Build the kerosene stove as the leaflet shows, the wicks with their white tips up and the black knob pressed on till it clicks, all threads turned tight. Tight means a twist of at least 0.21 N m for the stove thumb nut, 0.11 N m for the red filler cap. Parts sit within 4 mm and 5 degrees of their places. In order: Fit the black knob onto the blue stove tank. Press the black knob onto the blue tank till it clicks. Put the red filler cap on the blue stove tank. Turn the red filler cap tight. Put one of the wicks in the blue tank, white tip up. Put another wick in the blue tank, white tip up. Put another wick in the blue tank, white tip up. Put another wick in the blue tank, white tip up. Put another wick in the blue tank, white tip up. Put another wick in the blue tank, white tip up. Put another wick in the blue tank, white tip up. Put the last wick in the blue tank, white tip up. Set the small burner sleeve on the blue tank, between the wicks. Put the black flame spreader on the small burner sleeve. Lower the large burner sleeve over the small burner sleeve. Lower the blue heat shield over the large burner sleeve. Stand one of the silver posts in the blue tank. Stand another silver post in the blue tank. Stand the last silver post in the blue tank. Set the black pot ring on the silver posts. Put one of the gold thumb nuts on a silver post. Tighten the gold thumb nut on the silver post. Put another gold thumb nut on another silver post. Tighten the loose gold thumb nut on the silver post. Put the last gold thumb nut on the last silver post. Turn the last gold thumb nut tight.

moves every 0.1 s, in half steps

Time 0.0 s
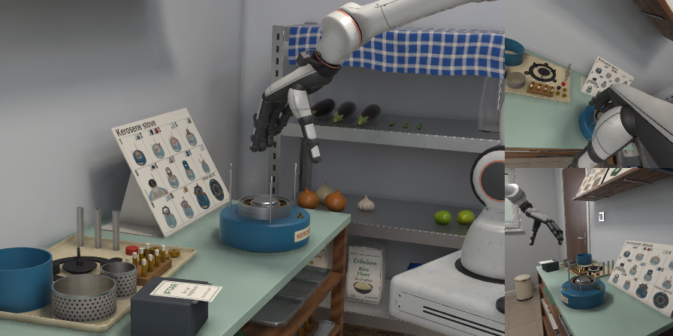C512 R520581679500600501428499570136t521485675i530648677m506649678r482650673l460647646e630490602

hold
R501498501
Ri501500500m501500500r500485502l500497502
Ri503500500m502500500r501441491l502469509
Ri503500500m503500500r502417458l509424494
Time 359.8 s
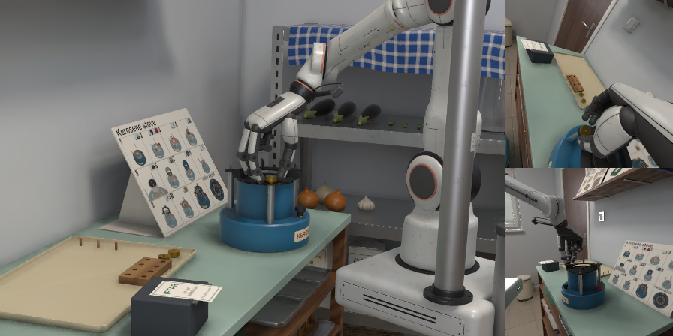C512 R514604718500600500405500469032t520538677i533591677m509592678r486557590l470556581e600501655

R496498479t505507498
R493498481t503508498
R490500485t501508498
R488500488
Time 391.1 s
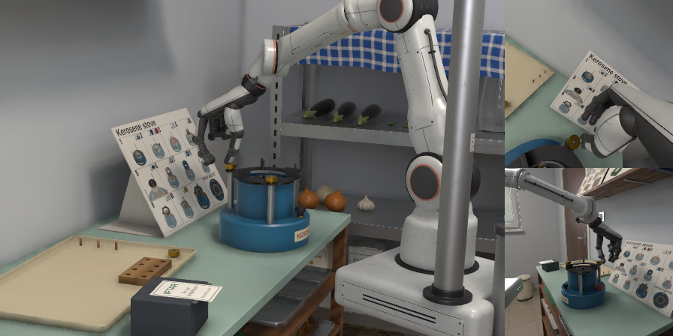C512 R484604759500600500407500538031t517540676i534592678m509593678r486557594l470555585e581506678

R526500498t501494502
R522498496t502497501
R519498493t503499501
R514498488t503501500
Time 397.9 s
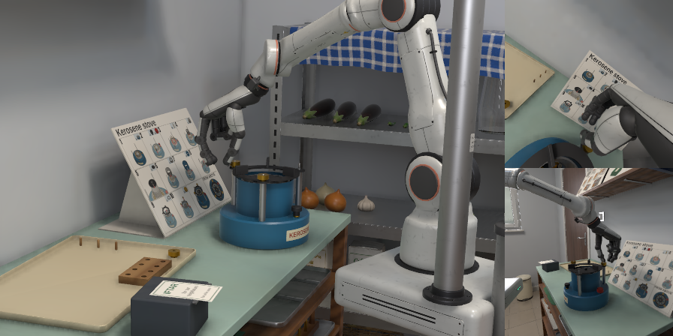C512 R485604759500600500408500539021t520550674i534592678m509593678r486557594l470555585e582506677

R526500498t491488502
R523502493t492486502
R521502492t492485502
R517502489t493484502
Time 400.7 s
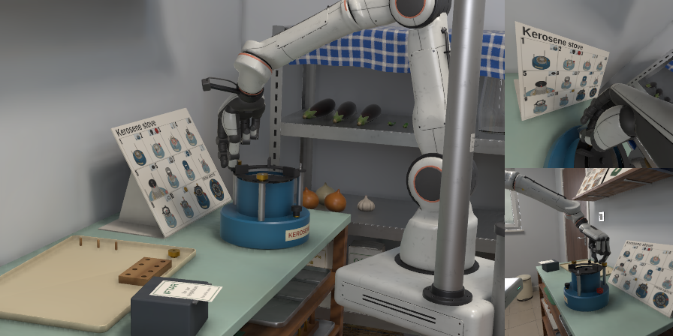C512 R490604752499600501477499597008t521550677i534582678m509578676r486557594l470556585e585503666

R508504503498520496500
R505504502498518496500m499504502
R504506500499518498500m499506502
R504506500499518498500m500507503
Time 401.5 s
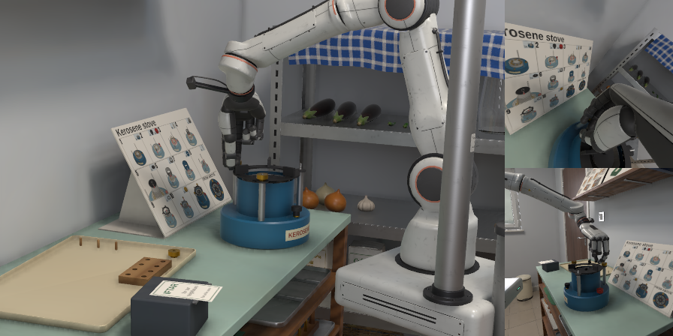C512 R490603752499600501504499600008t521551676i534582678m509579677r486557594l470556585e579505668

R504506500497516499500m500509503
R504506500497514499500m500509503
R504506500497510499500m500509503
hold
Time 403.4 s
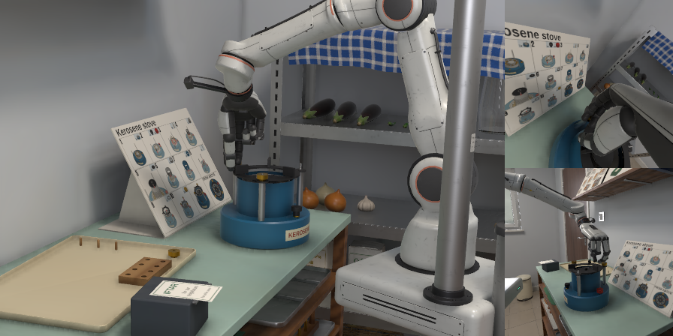C512 R491603751500600501501499600025t521542677i534591678m508584674r486557594l470556585e580505668

R502506504498428501500m501520506
R503508505499438503500m501521507
R503508505497444504500m501521507
R503508505496448502500m501522508
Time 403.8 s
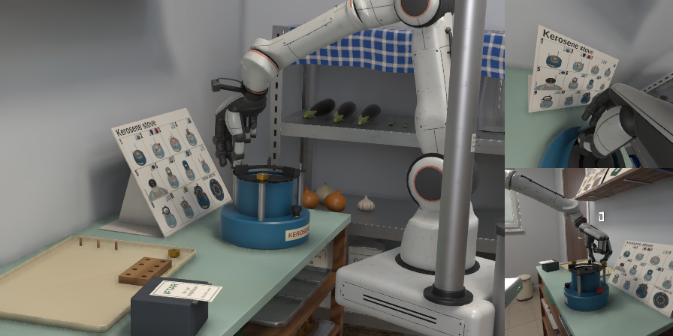C512 R491603751501600501454500589029t521541676i534592678m509589674r486557594l470556585e587503665

R505508506498454501500m501520507
R504504504499460503500m500510503
R503500501497462504500m500493499
R503500501499462503500t499500500m499486497
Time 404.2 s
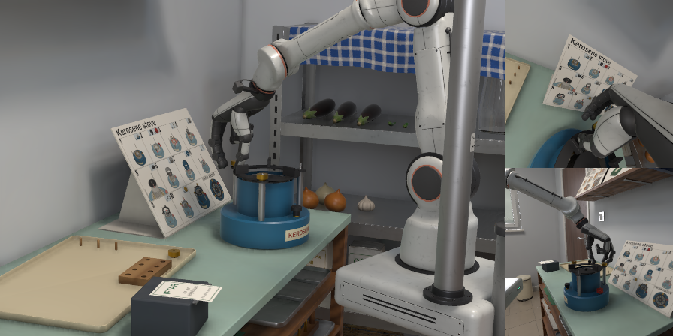C512 R491604752501600500428501570038t522541676i534592678m510607681r486557594l470556585e589503666

R501498502500462504500m499485497
R500498500499460503500
R500498500499460503500
R500498500499462503500
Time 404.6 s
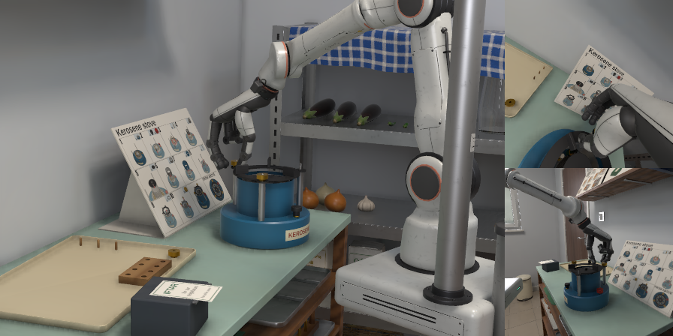C512 R491604752501600500411501546030t521541676i534592678m509593678r486557594l470556585e588503669

R503498501499456503500
R500496500499448503500
R499496503500444504500
R501496502499460503500
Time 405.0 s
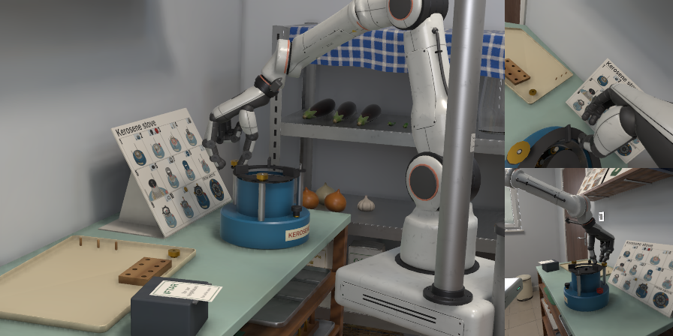C512 R491604752501600501401501511030t521541676i534592678m509593678r486557594l470556585e584505676

hold
hold
hold
R502500499498500501500i500498500m500498500
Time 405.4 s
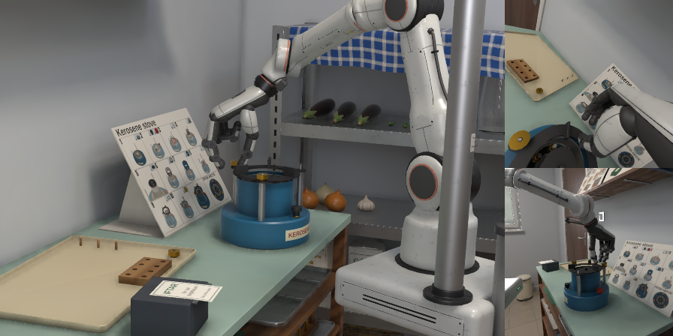C512 R491604752500600500400500504030t521541676i534592678m509593678r486557594l470556585e583506677

R502500499498502501500t500505501i500494500m500494500
R502500499498514501500t500510501
R502498499500526500500t500505500i500494500m500494500
R501500497500538500500t500503499i500498499m500498499
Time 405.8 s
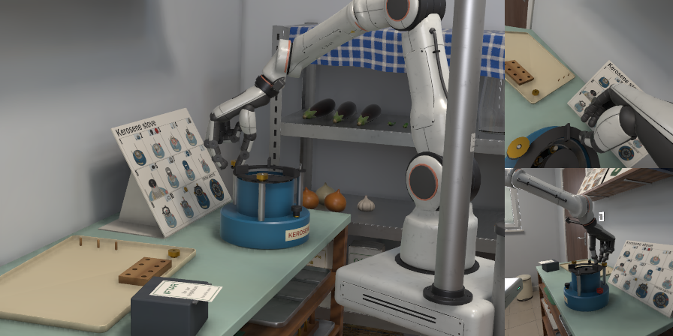C512 R491604752500600499401500514017t521548677i534586678m509586678r486557594l470556585e584505676

R503500496500548500500t501507498i499495499m500495499r500500499l500500499
R503500496502550499500t502514496i499493498m500493497r500500496l500500496
R502500499502546499500t502521493i498490497m500490496l501501496
R502498499502542499500t502517494i499492497m500492496r500500496l501501496
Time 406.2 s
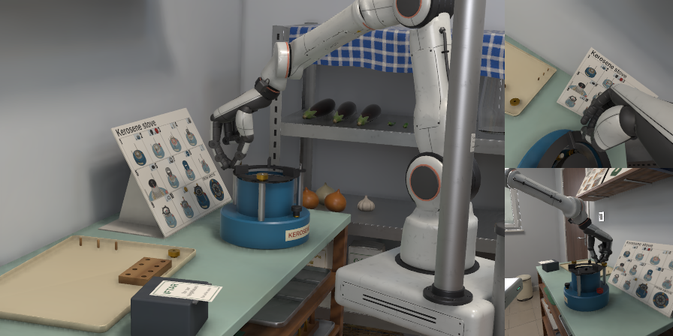C512 R491605752500600498413501548000t523561673i533578676m509578675r486557591l470556581e588503669

R502498499504540498500t501508497m500496498r500500496l501501496
R502496499504538498500t499487504i501505502m500506503r500500504l500499504
R502498499502538499500t499490504i501504502m500504503r499500504l500499504
R502498499502538499500t499489504i501504502m500505503r500500503l500499502
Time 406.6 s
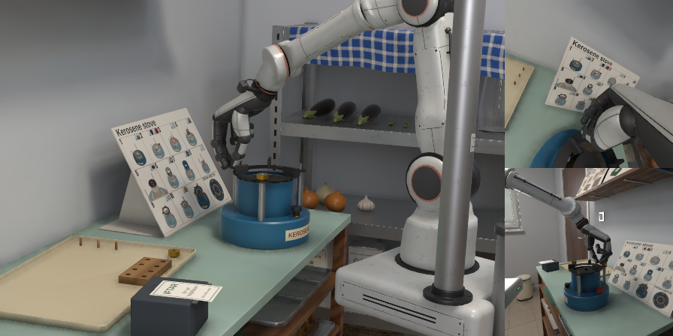C512 R491605752499600499431500572003t522556675i533581677m509580677r486557592l470556583e589503666

R502498499501540497500r500500502l500500502
R502500499501542497500t500495501
R503500501503544496500t500496501
R505500502503550496500
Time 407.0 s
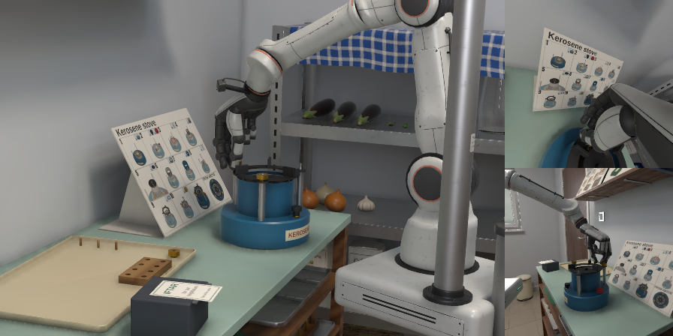C512 R490604751499600499457500590012t521550677i534582678m510584678r486557594l470556585e587503665

R508502503501546497500t500500501
R508502503501530497500t500501500m499499500
Rt500502499
Rt500501499m499504502
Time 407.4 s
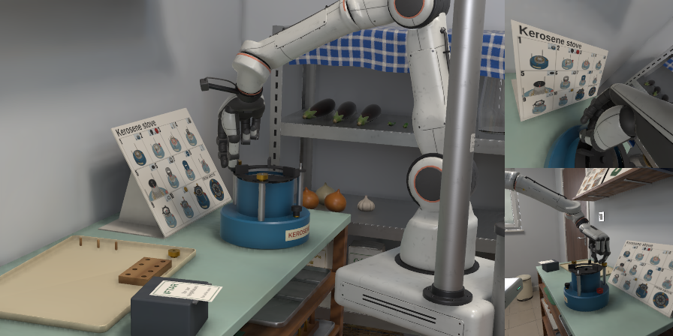C512 R490604752499600500478500598008t521550677i534582678m509578676r486557594l470556585e584503666

Rm500506503
Rm500507503
Rm500508503
Rm500509503
R503498501500500500500
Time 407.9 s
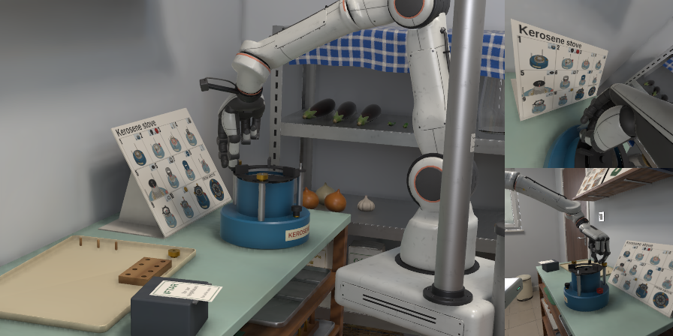C512 R490604751500600500478500598008t521551676i534582678m509578676r486557594l470556585e584503666

Rm500510504
Rm500510504
hold
Rt500499500i500501500m501511504
R504504504498496501500t500493500i500507500m501518503
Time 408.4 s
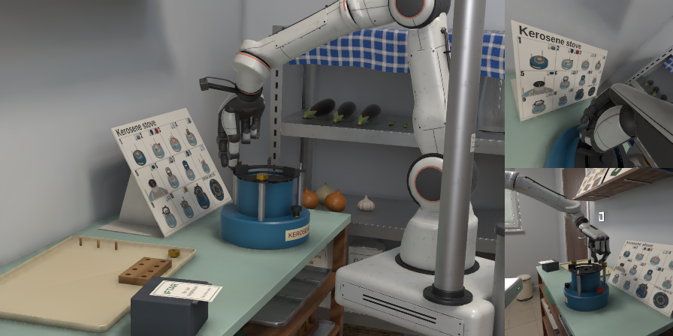C512 R490603751499600501478499598010t521551676i534582678m508580677r486557594l470556585e584503666

R506506504497492499500t500490500i500510500m501523503
R507506505499490498500m501525504
R505506506500488500500m500525505
R506506508498490501500m500524506
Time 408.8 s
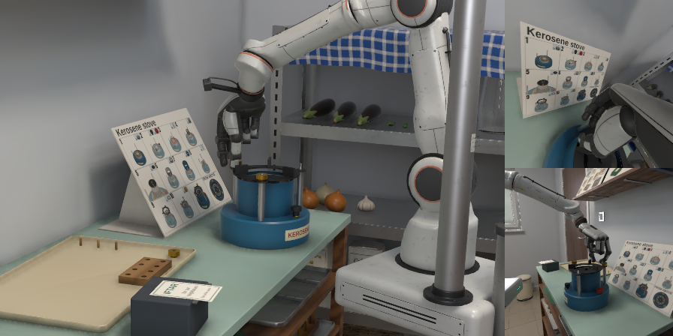C512 R490603751499600501472499596027t521541676i534592678m509587675r486557594l470556585e586503665

Rm500524506
R506508508m500522506
Rm500522506
Rt499498501i500498500m500520506
Rt499502501i500495500m500502504
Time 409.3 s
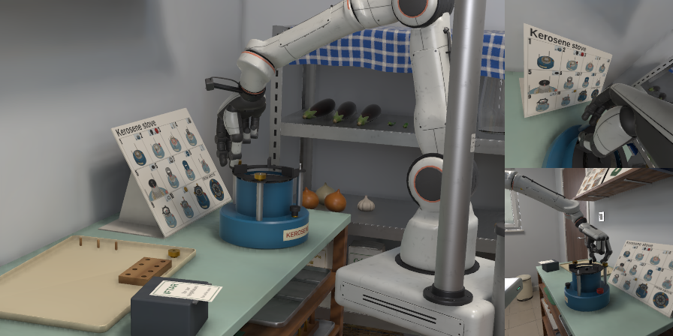C512 R490603751499600500470499595026t522544676i534592678m509591676r486557594l470556585e586503665

Rt499502501i500495500m500494503
Rt500504500i500494500m500492502
Rt500505500i500494500m500497501
Rt500501500i500499500
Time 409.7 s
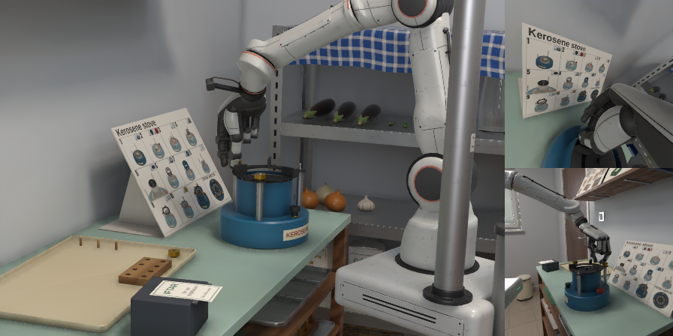C512 R491603752499600501470499595014t522547677i534584678m509581677r486557594l470556585e586503666

Rt500507498i499497499m500499500r500500498l501500499
Rt501515495i498493497m499494498r500500496l501500496
Rt502520494i498490497m499492497r500500496
Rt501514496r500500496l501501496
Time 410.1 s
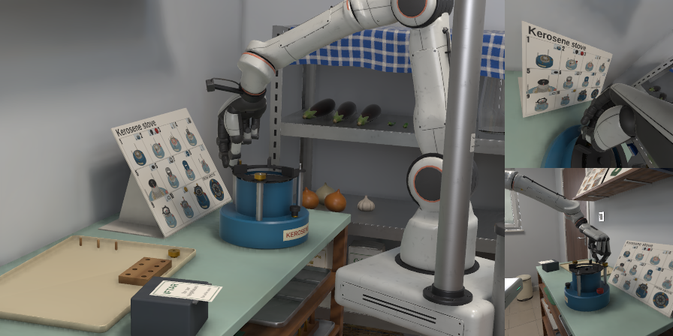C512 R491604752499600500470500595000t522561673i532577676m508576675r486557590l470556581e586503666

Rt501506498i500497499r500500496l501501496
R502500499499510498500t499488504i501505502m501507504r500500503l500500503
R502500499499524498500m501509504r500500503l500498504
R502502499500536500500m501510504
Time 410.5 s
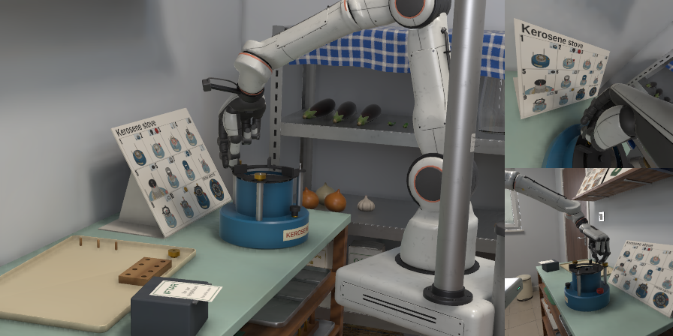C512 R491604752500600500478500598004t522555676i533581678m509578676r486557591l470555582e584503666

R503502501500546500500m501509503r499500503l500500502
R503504501499550498500m500508503l500501502
R503504501498552496500m500507503
R504504500496552497500m500506503
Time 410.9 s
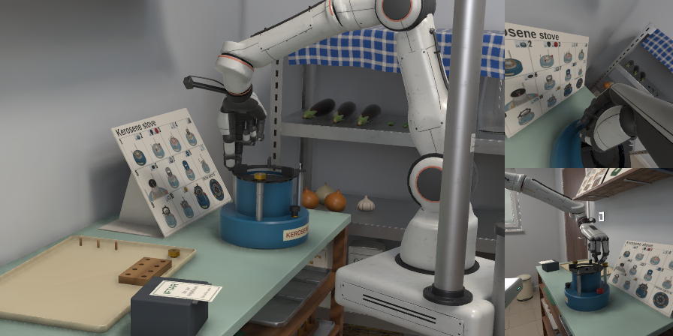C512 R491604752499600500514500599010t522551677i533582678m509583678r486557594l470556585e577505669

R502504499497552499500m500505502
R502504499499552498500
R502504499498552496500m500501500
R501504497497552499500
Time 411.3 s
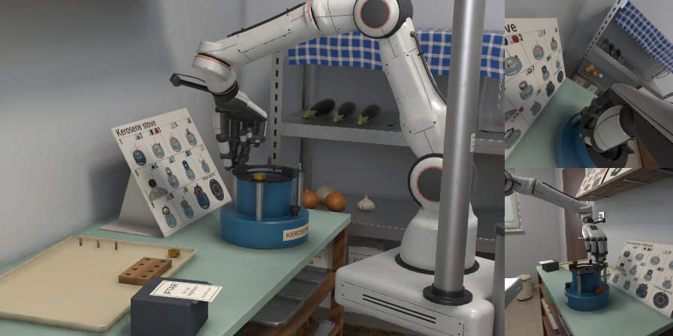C512 R491604752500600501551500586012t522551677i533582678m509587679r486557594l470556585e566510674

R501504497497552499500m500498500
R501502497497552499500
R500502500497550499500m499497500
R499502498497534499500
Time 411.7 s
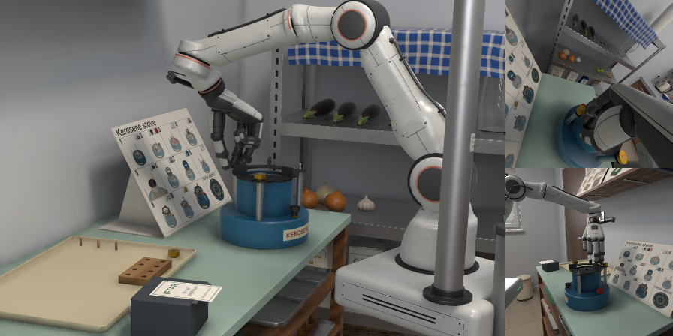C512 R491604752499600501581500559011t522551677i533582678m509584679r486557594l470556585e557516679

Rm500498499
hold
R502500499498500501500m500499499
hold
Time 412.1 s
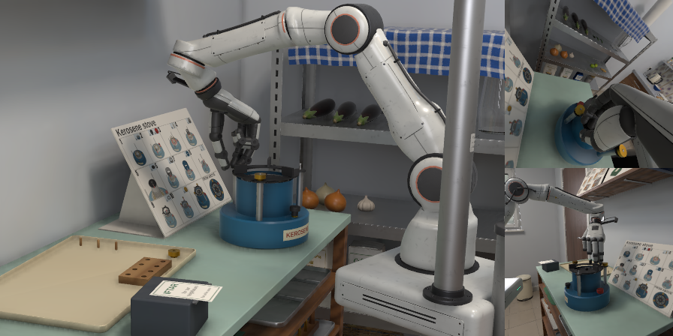C512 R491604752500600500584500554010t522551677i533582678m509582678r486557594l470556585e555518681

Rt500499500i500501500m500501500
R504502500500496500500t500493500i500508500m500507500
R504502500500492500500t500490500i500512500m500510500
R504500500500470500500i501514500
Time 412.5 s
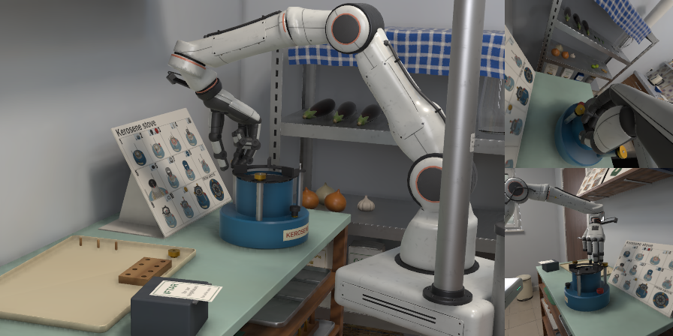C512 R491604752500600500583500556021t521545677i533586677m509588678r486557594l470556585e555517680

R504500500500440500500i501512500
R504500503501422502500i502510501
R501500506502418504500m500502501
R501500506501416502500
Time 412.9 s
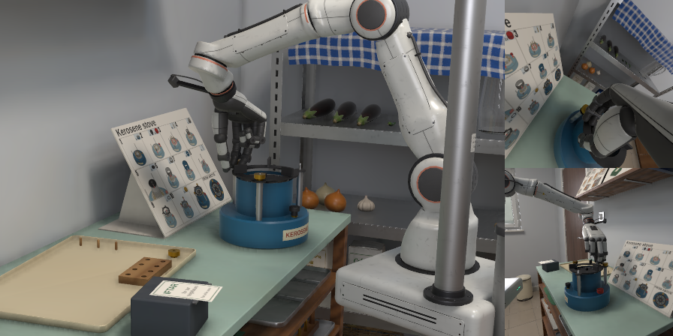C512 R491604751501600500544500590029t521541677i532590675m509592678r486557594l470556585e568509673

R503500505501416502500i503510503
R504500504500416504500i502509503m501501500
R500502504500418504500m502505502
R499504503500428504500t497497501i499495500m502510504
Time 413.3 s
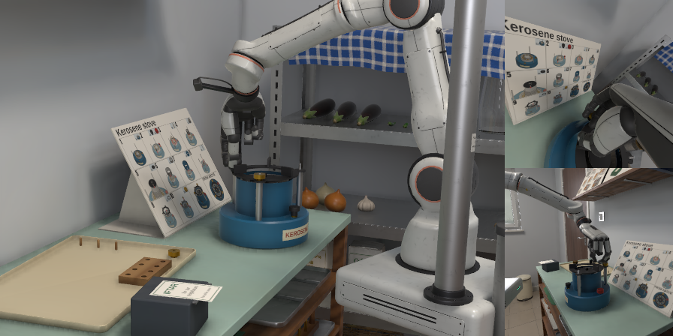C512 R491604752501600500483500598026t524544676i535600679m508583674r486557594l470556585e583504667

R500506500499440503500t497496501i499492499m502513505
R503506501499446503500t497495501m502515506
R504504503497452504500t497494501m501514505
R505504502497458504500t497493501m500512504
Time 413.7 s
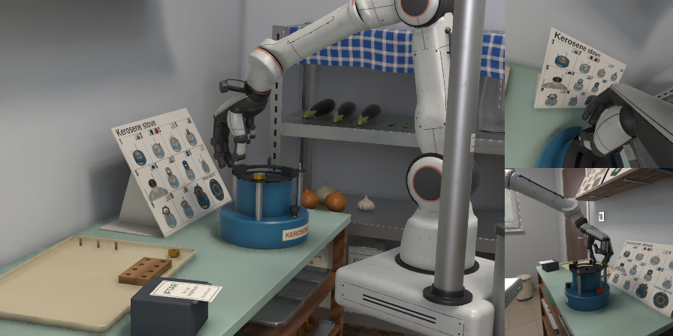C512 R491604752501600500444501583029t521544676i534592678m510596680r486557594l470556585e588503666

R503500501500460504500t498493501m499502500
R504500498500462504500t498493501m499495498
R504500500499462503500m499493498
R503500501499460503500
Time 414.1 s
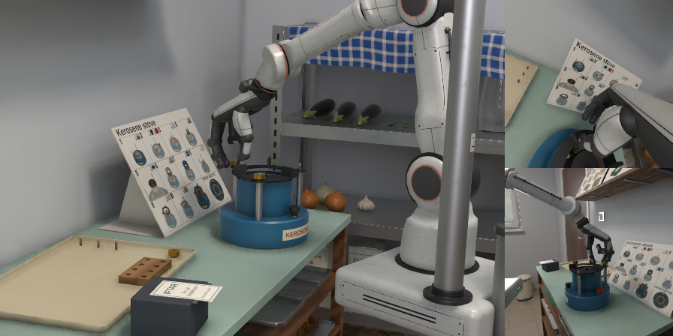C512 R491604752501600500422501563033t520540677i534592678m509595679r486557594l470556585e589503667

R500500500499460503500
R500498500499460503500t500498500
R500496500500460504500t502503499
R501496502500452504500t502504499
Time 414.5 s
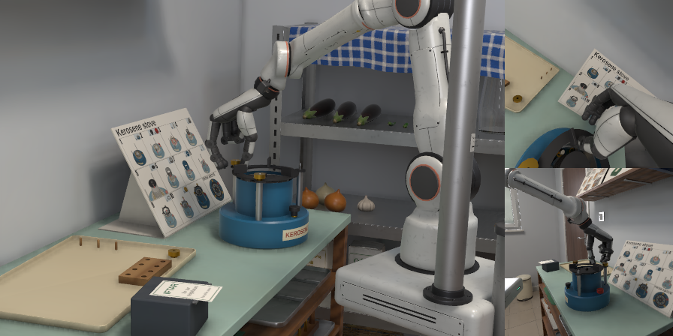C512 R491605752501600500407500536034t520537677i534592678m509593678r486557594l470556585e587504671

R501496502499446503500
R501496502499450503500
R501498502499472503500
R502498499
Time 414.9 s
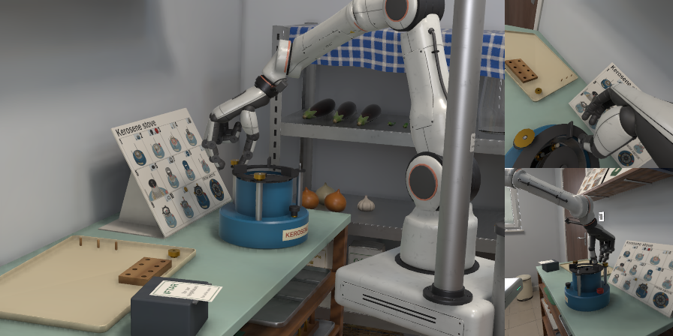C512 R491605752500600501400500504031t521540676i534592678m509593678r486557594l470556585e584506677

hold
hold
R502498499499500498500t500503500i500496500m500495499
R502498499499502498500t500508500i500490500m500494499
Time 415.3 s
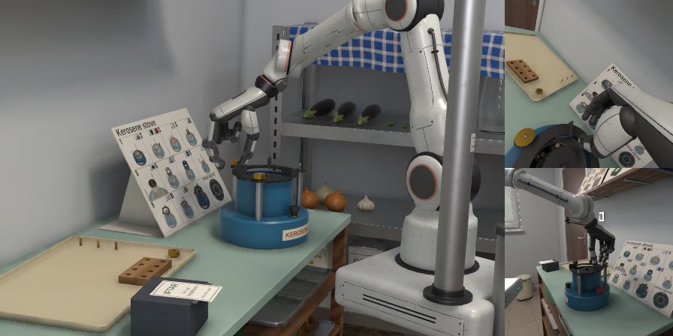C512 R491605752500600500400500504030t521541676i534591678m509592678r486557594l470556585e583506678

R502498499498514501500t500510500i500495500m500494500
R502498499500526500500t500503500i499494500m500496500
R502498499500538500500t500498500m500495500
R504500498500548500500t500501499i499497499m500499499r500500499l501500499
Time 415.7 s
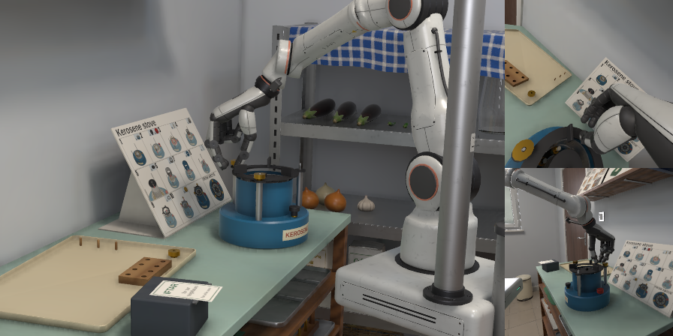C512 R491605752500600499403500523016t521547676i533583678m509584678r486557594l470556585e585505674

R504498498501548497500t501510497i499495498m500497498r500501497l501500497
R503498496501546497500t502519495i499492497m500494497r500500496l501500496
R501498497502544499500t502521494i499491497m500491497r500500496l501500496
R502500499504542498500r500500496l501501496
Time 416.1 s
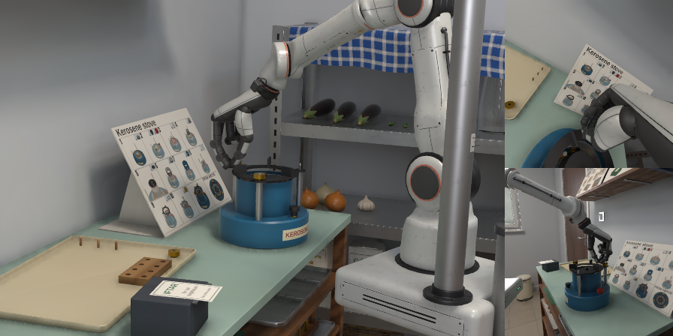C512 R491605752500600498417501555000t522562672i533576676m509578675r486557590l470556581e588503668

R502498499504538498500t499489504i501506502m500504503r500500504l500500504
R502498499502536499500t499489504i501504502m500505503r500501504l500499504
R502498499502538499500t499489504i501505502m500505503r500500503l500500502
R503498501504536498500t500494502i500502501m500502501r500500501l500500501
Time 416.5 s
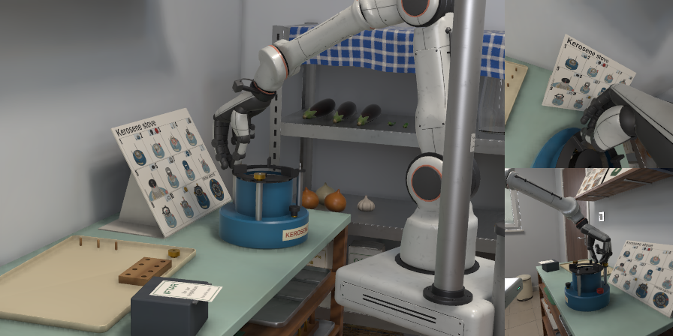C512 R491604752499600498436501577006t521554676i534581678m509581678r486557593l470556583e589503666

R502498499503526496500t500495501r500500501
R502500499501516497500t500496501
R502500499502514499500
R502500499502516499500
